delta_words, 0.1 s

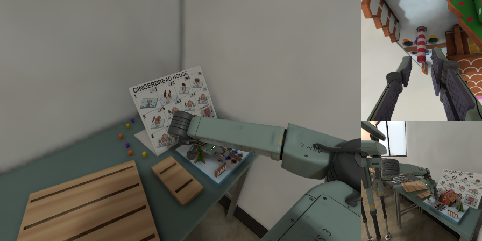R 157 454 454, 62 71 33, -47 0 88, 29. Base. Camera 540, 0 57 82, 100 0 0

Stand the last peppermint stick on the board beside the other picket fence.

R left 15 up 39 away 2 B500500500
